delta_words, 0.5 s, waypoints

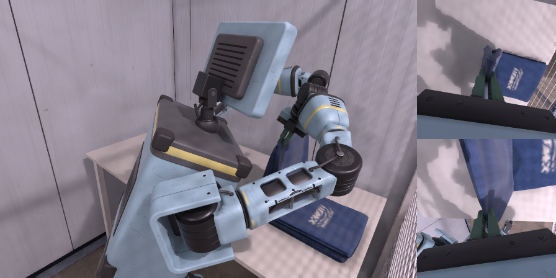R 286 391 866, -25 93 28, 71 37 -60, 7. L 423 391 1028, -3 99 17, 75 13 -65, 8. Base. Camera 1560, 1 41 91, 100 -2 0

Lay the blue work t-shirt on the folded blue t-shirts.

R right 106 down 124 near 96 tipnear 5 tipright 6 L right 107 down 125 near 96 tipnear 2 cw 1 tipright 7 close 1 B500500500
